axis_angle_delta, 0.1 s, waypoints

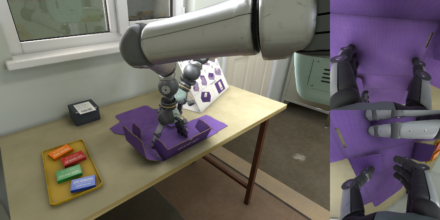R 613 -38 47, 18 51 -84, 12 84 53, 44, tips 0 -34 145, 23 28 146, 0 27 147, -23 28 147. L 529 51 17, 0 -1 -100, 20 98 -1, 126, tips 0 76 145, 23 -74 146, 0 -74 147, -23 -74 147. Base. Camera 35 621 544, 59 -66 -46, -75 -66 -2

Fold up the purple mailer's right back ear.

right position: -0.9 -5.1 3.2; rotation: 0.82 -0.23 -0.53 7.3; gripper: 5.2; thumb: 0.0 -0.4 -0.1; index: 0.0 0.3 0.0; middle: 0.0 0.4 0.0; ring: 0.0 0.2 0.0
left position: -0.1 0.0 -1.0; rotation: 0.93 0.02 -0.37 0.8; gripper: 11.7; thumb: 0.0 -0.8 0.3; index: 0.0 0.4 0.2; middle: 0.0 0.3 0.1; ring: 0.0 0.2 0.0
base: 0.0 0.0 0.0
